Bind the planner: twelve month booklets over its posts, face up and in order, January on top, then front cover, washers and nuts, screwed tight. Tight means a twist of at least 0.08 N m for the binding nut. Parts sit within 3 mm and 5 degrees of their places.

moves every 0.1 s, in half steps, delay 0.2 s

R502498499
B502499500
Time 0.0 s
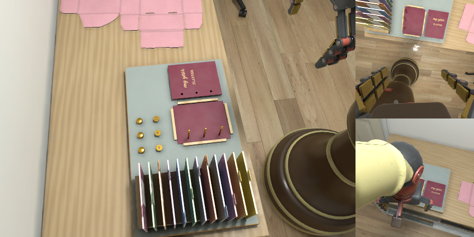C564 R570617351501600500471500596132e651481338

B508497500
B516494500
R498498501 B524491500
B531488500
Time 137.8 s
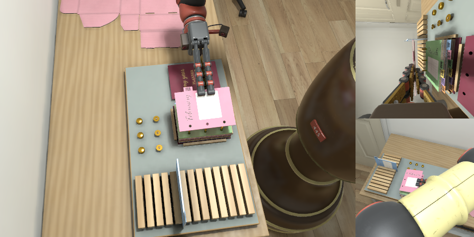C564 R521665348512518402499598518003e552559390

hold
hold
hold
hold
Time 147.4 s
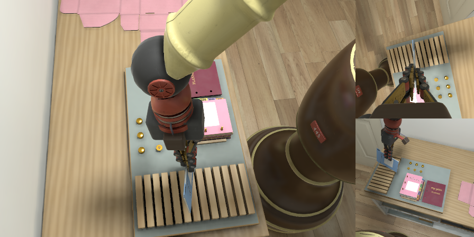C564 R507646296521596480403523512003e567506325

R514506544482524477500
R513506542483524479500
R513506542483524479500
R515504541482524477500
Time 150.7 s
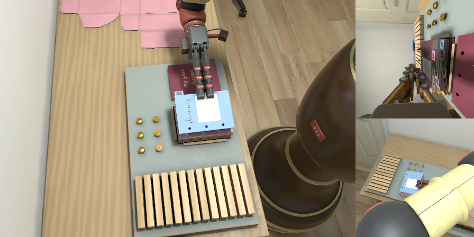C564 R521668347512519403498598519003e552559391

R501504497500502500500
R503510497
R503514497
R502514499
R502514499
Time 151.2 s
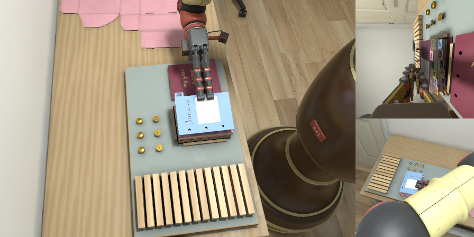C564 R521670347511519402499598519003e551561391

R504512498
hold
hold
hold
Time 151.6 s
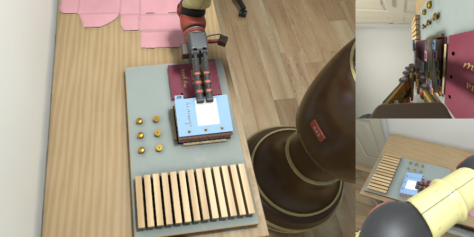C564 R521673347511519402499598519003e551564391

hold
R502496499500500500510
R502496499501500502503
hold
hold
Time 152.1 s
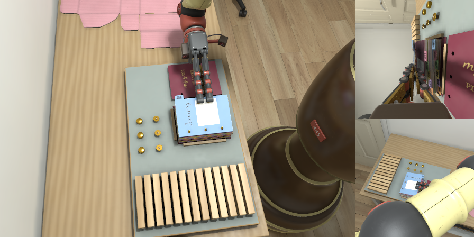C564 R521673347511519403499598519003e551564391

hold
hold
hold
hold
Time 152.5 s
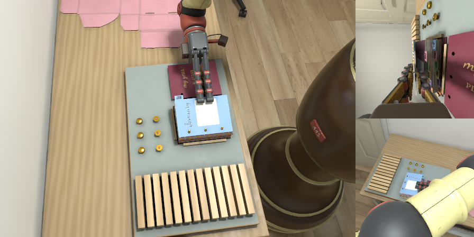C564 R521673347511520403498598520008e551563391

R501494513
R499488529502500499540
R497480540504500500540
R497474545507500501540
R496472538518500501540
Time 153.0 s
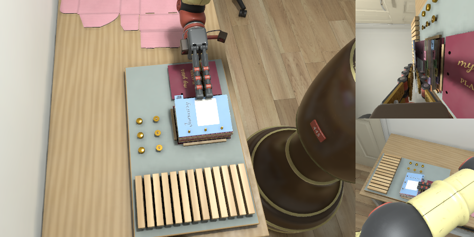C564 R520672351511521403498598520008e552563393

R496474532529498503540
R494474528536498504538
R497480525538500504540
R497484523539500505540
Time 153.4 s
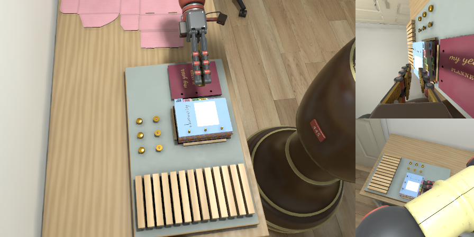C564 R519666360511539409496592539028e556549393

R498490520539500505540
R497494519538498504540
R497498514538498504540
R498502512536500504540
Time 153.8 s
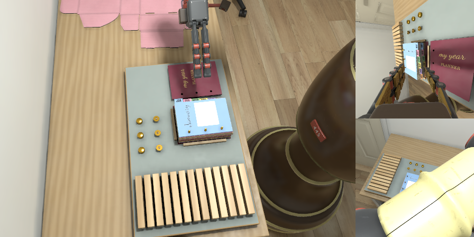C564 R518665365509564423494577563064e561533386

R499504509536500504540
R502506510539500505540
R500506511539500505538
R499504509538500504500
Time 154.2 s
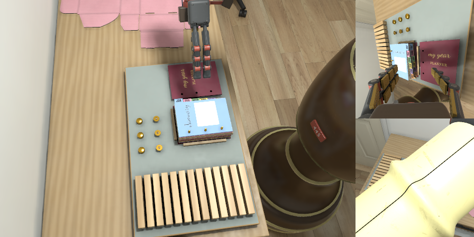C564 R517666367507580441492560580095e564525380

R499504509538500504500
R500506511538500504500
R502506510538500504500
R499504509538500504500
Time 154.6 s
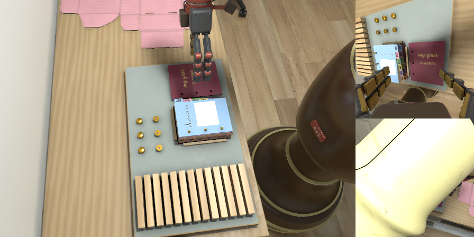C564 R517668370504595469490531595129e567514368

R499508509536498504500
R500534506530498505500
R500560504521500504500
R502560504512500502500
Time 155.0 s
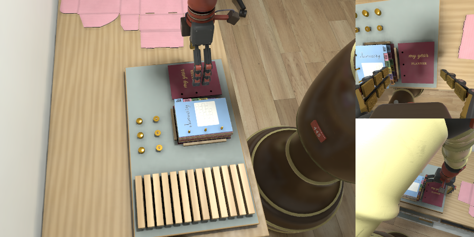C564 R516672372501600495489505599129e566513360

R503544501
R504520500
hold
R504494498
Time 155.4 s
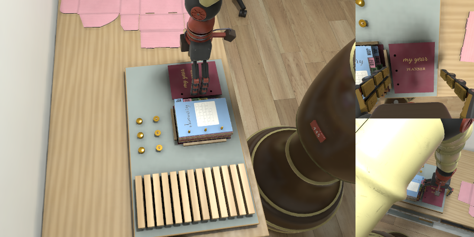C564 R516683373501600499489501599129e561519360

hold
R501498497
R498504496
R499510492
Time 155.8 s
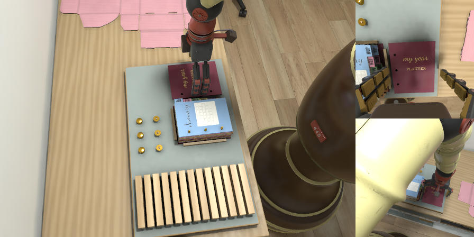C564 R516683373500600500489500599129e561519360

R500514494
R502516495
R503516497
R502514499500500500500
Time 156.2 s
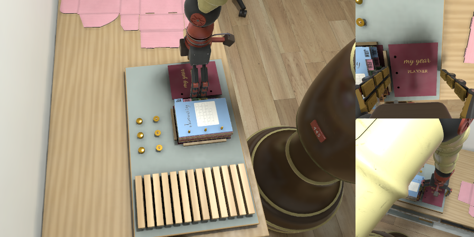C564 R516686372500600500489500599129e559522359

R502506504
R502500506
hold
R503496501
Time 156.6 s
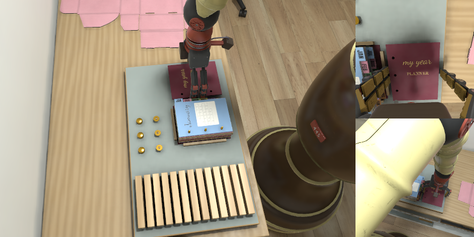C564 R515689372501600500489501599129e558524360

hold
R502498499500500500487
R502498499
hold
hold
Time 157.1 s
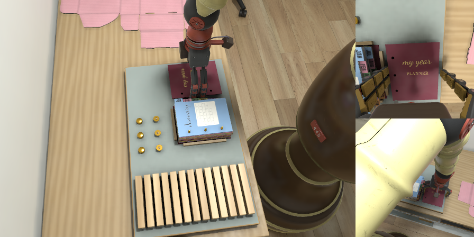C564 R516689373501600499489501599129e558524360

hold
hold
hold
hold
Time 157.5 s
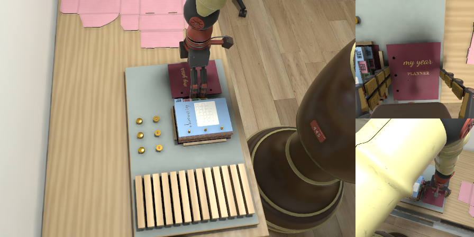C564 R516689373501600499489501599123e558524360

R502484499500500500490
R502464499
R502438495
R505416487
R507424460
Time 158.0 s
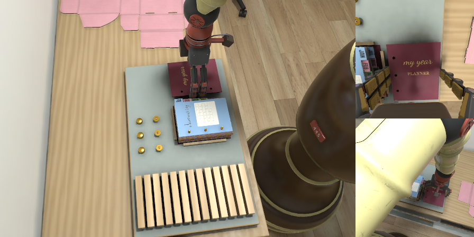C564 R515684373501600499489501599123e561519359

R510458424
R511488400
R513498395
R511496411
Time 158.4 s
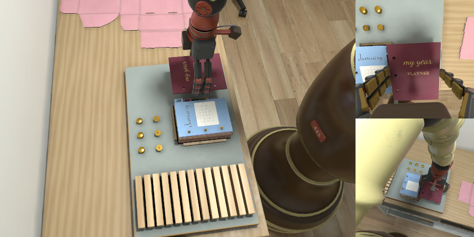C564 R517672361501600500489500599123e566511349

R510496435
R506496463
R505498485
hold
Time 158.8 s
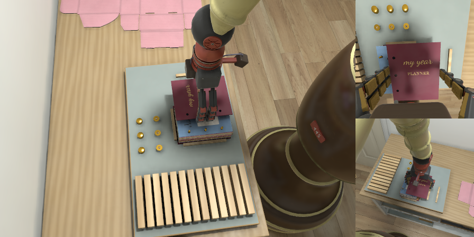C564 R518672344501600500489500599123e567509341

hold
hold
R504496483
R506498467
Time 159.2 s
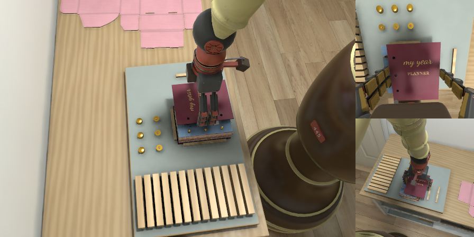C564 R519672343501600500489501599123e567510341

R507502465
R506506472
R504508483
R502510495
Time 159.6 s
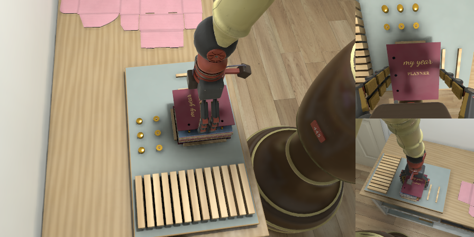C564 R519673338501600500489500599123e566510337

R501510502
R501508502
R502508499
R502508499
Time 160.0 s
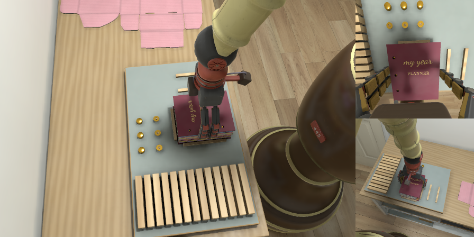C564 R519676336501600500489500599123e564512336

R503504501501500502500
R501498502
hold
hold
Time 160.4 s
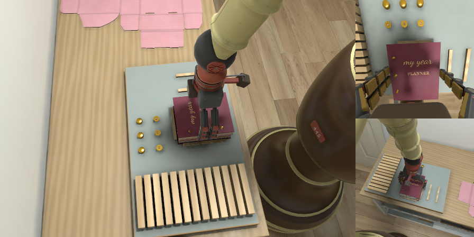C564 R520678336500600500489500599123e564513336

R502496499500500500510
hold
hold
hold
hold
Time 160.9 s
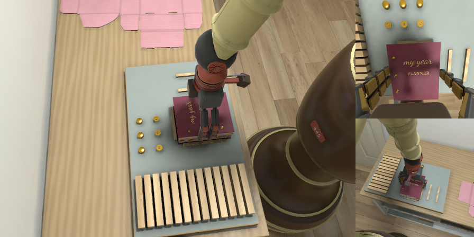C564 R519678336500600500489500599123e564513336

hold
hold
hold
R502494499
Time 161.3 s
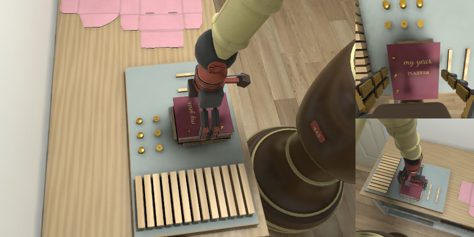C564 R519678336500600500489500599132e564513336

R502478499
R497460497500500500460
R474450480500498500460
R447450461500496500460
R426466446499492498500
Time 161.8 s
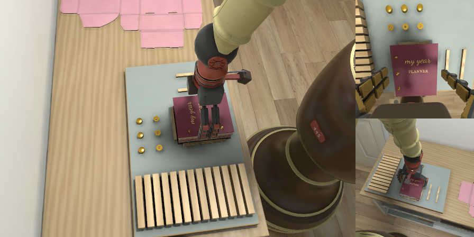C564 R517671335500600500489500599132e567509335

R416486439499486498460
R413498437500482500460
R417502441498484501460
R439528456498488501460
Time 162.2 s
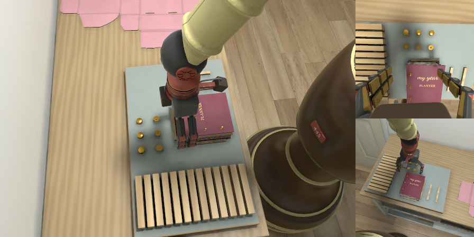C564 R499667322501600500479500598108e561513328

R462556472499492503460
R484560487499496503460
R497546497499498503460
R503524501499500503460
